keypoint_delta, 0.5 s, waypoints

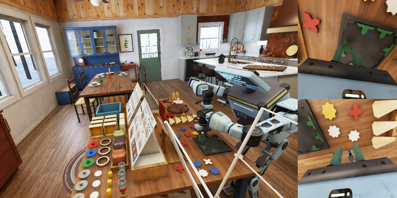R 456 633 1201, 0 100 1, -17 -1 99, 34. L 359 706 984, 0 100 -1, 98 0 18, 29. Base. Camera 763, -2 35 94, 100 6 0

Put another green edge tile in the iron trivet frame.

R500500500 L493514509493500500502499503
